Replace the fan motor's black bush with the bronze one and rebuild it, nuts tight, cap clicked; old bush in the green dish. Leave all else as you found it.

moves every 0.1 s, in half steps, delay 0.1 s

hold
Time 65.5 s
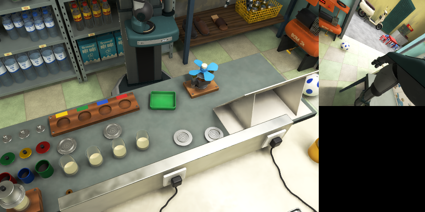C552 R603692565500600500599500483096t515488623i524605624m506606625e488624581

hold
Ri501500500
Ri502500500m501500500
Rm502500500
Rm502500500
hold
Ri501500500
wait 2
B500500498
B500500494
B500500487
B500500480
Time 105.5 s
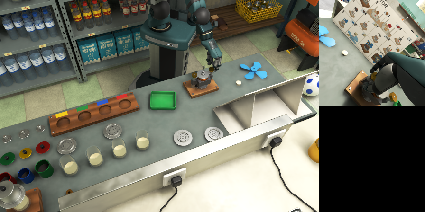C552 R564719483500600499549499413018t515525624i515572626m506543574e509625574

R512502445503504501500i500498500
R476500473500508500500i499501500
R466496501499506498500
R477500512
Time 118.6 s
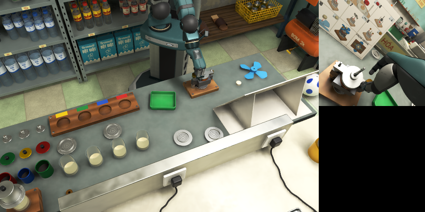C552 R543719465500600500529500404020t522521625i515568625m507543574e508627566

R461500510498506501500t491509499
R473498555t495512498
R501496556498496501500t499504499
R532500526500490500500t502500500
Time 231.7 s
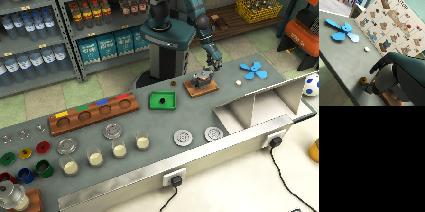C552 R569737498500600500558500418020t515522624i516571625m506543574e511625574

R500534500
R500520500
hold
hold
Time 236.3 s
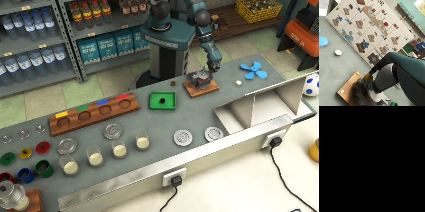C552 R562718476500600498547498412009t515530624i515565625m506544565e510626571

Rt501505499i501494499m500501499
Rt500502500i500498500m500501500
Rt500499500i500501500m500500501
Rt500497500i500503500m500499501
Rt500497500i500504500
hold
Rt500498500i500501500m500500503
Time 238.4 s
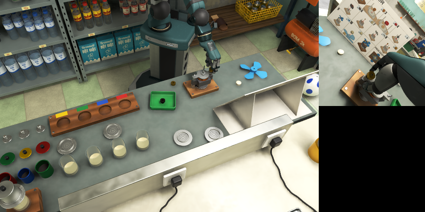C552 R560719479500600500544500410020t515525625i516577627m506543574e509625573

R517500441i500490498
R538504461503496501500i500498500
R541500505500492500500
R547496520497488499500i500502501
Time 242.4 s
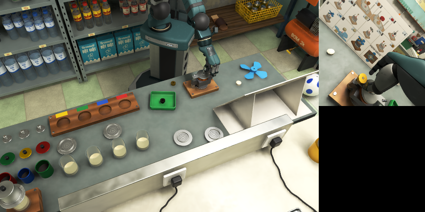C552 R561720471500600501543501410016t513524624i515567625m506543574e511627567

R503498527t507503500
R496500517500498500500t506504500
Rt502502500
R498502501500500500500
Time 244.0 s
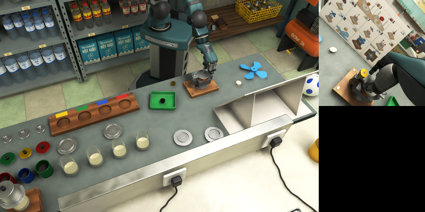C552 R559719473500600500542500409015t515525624i515568625m506543574e510626569

R546496518500490500500i500501500
R550500512500490500500t507503500
R523500534499492498500t510509499
R481498560499498498500t506513499
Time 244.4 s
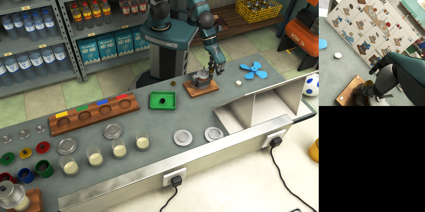C552 R568719474500600501548501412025t512515625i515568625m506543574e513627566

R460496538499504498500t501504499
R459500495500510500500t498500500
R456504482501512502500
R443502487501512502500
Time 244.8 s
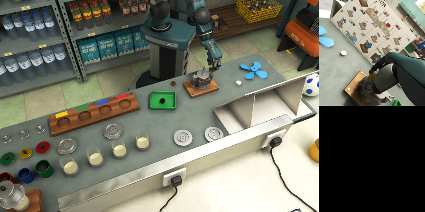C552 R563719480501600500546499411016t517526624i517571626m506543574e509625573

R470500465i498491499
R516500439i500490499
R540504460500496500500i500498500
R541500505500492500500
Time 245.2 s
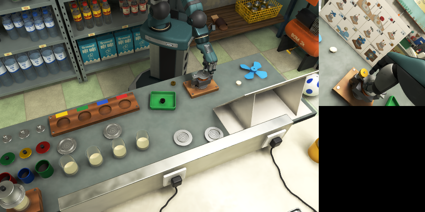C552 R559719472500600500542500409016t515525624i515568625m506543574e510626569

R547496520500490500500i500501500
R550500512500490500500t507503500
R523500534497492499500t510509500
R483498559t506513499
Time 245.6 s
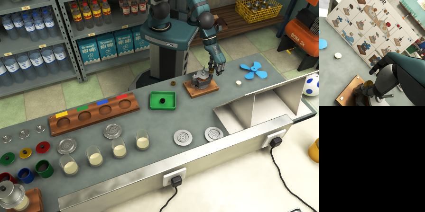C552 R568719474500600501548501412025t512515625i515568625m506543574e513627566

R460496538499504498500t501505499
R457500496502510499500t499500500
R454504482503512501500t498498500
R445502486503512501500
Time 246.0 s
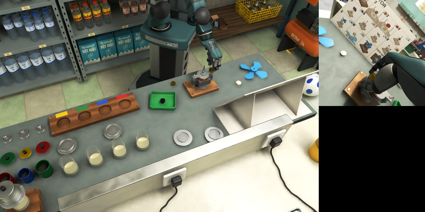C552 R563719480500600499547499412016t517527624i516572626m506543574e509625573

R473500466i499490499
R516500439i500490499
R538504461500496500500i500498500
R539500506500492500500
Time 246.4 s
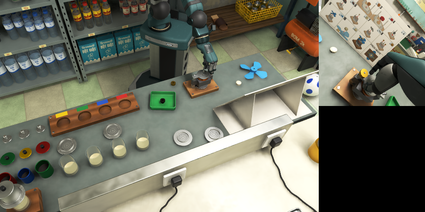C552 R559719473500600500542500409016t516525624i515568625m506543574e510626568

R546496518497488499500i500502500
R552500511497490499500i500501500
R523500534499494498500t508510500
R481498560t505513499
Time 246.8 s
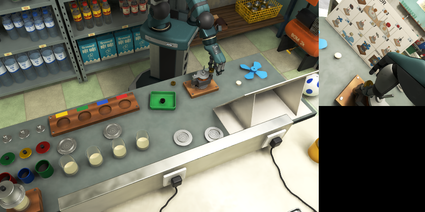C552 R568719474500600500548500412026t513515625i515569625m506543574e513627567

R460496538500504500500t501505500
R463500494500508500500t499500500
R483504470
R493502473
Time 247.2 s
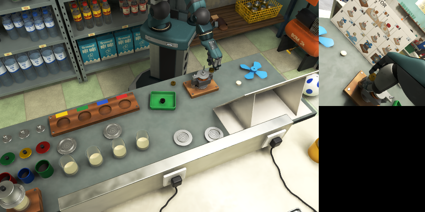C552 R563719480500600499547499412016t516526624i516571626m506543574e509625573

R499500483i499496499
hold
Ri500499500
hold
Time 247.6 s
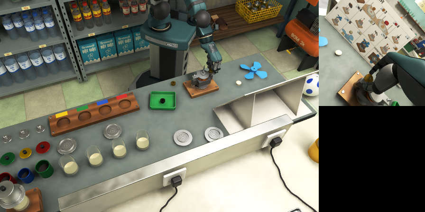C552 R563719476500600500546500411016t515525624i515569625m506543574e510626570

Rt499505500i500496500
Ri500495500
Rt500505500i500495500
Rt501500500i500495500
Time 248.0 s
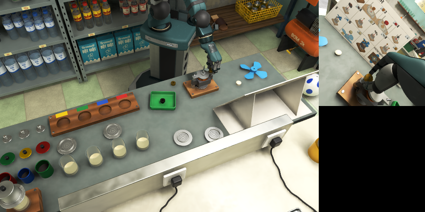C552 R562719476500600500546500411011t515528625i515566625m506543574e510626570

Rt501504499i501496499
Rt500507498i501494498m500500497
hold
Rt500508498i501493498m500500497
Rm500500497
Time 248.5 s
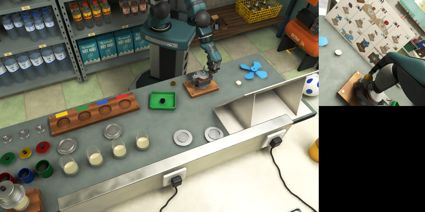C552 R562719476500600500546500411009t515529624i515564625m507543571e510626570

Rm500500497
Rm500500497
hold
Rm500500497
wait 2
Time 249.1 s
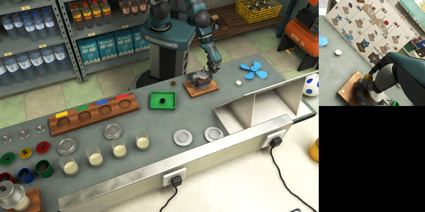C552 R562719476500600500546500411009t515530624i515564625m507543567e510626570

Rm500501499
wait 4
Rt500503499i500497499m500500501
Rt500496500i500504500m500500502
Rt499495500i502505500m500500503
Rt493497500i507503500m500500503
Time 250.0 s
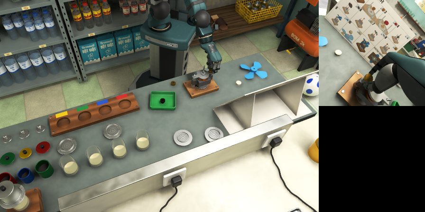C552 R562719476500600500546500411013t515527624i515566625m507544566e510626570

Rt488502500i512498500m500500503
Rt485507500i513494500
Rt490508500i509492500m500500502
Rt498508500i502492500
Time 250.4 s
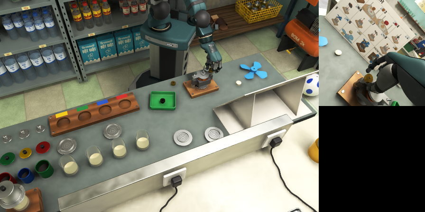C552 R562719476500600500546500411010t501529625i529564625m507544569e510626570

Rt505509500i497492499
Rt507509499i494491498m500500501
Rt507505499i495495498
Rt507504499
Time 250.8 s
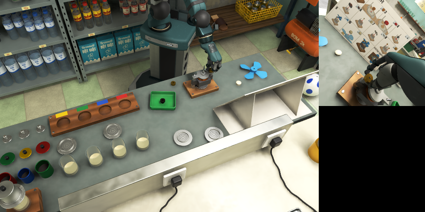C552 R562719476500600500546500411001t501535624i528558626m507544571e510626570

Rt508504499i496496498
Rt509504499i495496498
Rt510504499i494496498
Rt511505499i494495498
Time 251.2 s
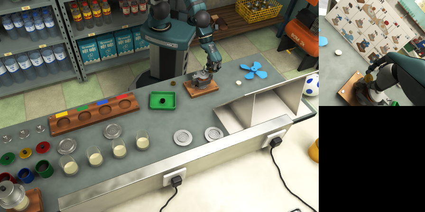C552 R562719476500600500546500411005t505532624i524561626m507544571e510626570

Rt511506498i494494498m500500501
Rt510507498i495494498
hold
Rt504499500i498501500
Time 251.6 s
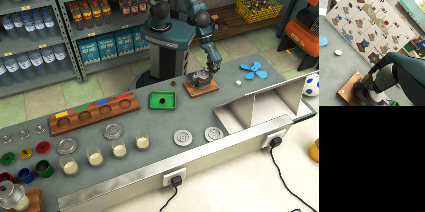C552 R562719476500600500546500411009t513529625i516564626m507544572e510626570

Rt503496500i499504500
Rt502496500i499505500
Rt496497500i503503500
Rt489501500i510500500
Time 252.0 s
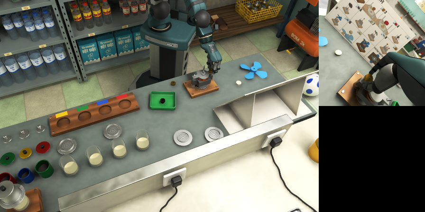C552 R562719476500600500546500411015t516526625i515568626m507544572e510626570

Rt484505500i514495500
Rt486508500i513493500
Rt494508499i506492499
Rt502509499i499492499
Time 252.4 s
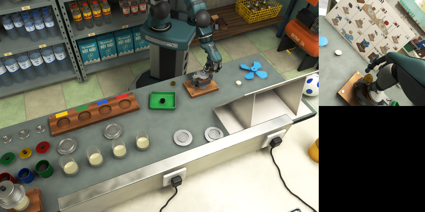C552 R562719476500600500546500411008t499530625i531563626m507544572e510626570

Rt507509499i495491498
Rt508505500i495494499
hold
Rt507504499i495496498
